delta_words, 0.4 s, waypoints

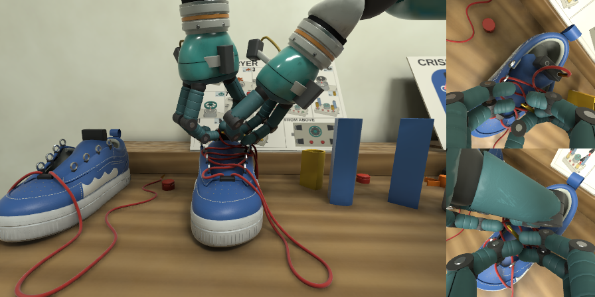R 22 40 312, -54 75 38, 62 5 78, 0, tips 0 -7 129, 12 6 130, -12 4 130. L -9 34 322, 8 93 37, 78 -29 56, 12, tips 0 15 130, 12 -14 130, -12 -14 131. Base. Head 0 10. Camera 157, 0 17 98, 100 0 0

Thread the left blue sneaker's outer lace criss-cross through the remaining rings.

R left 5 up 4 away 4 tipnear 7 cw 7 tipright 6t500502499i500498499m500500500 L left 23 away 15 tipaway 3 cw 8 tipright 8 open 6t500503500i500497500m500497500 B500500500 E501500
